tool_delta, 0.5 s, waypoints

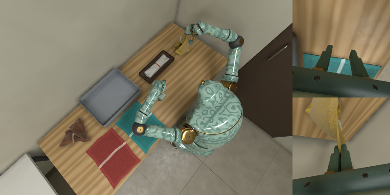R 304 921 857, -15 82 56, -98 -18 -1, 3. L 59 1059 368, -1 100 -2, 72 -1 -69, 39. Base. Camera 1180, -2 94 33, 100 2 0

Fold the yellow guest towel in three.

R493501427484505535497 L500500500 B500500500
